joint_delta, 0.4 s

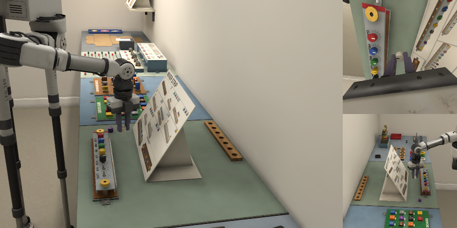R joints 78 100 -101 130 -89 76 -92, 594 -89 100, -1 1 -100, 60 80 0, 20. Torso joints 678. Base. Camera 1119 -1194 670, -27 88 -39, 95 31 4

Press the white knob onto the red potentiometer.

R536507495473511493789480 B500500500
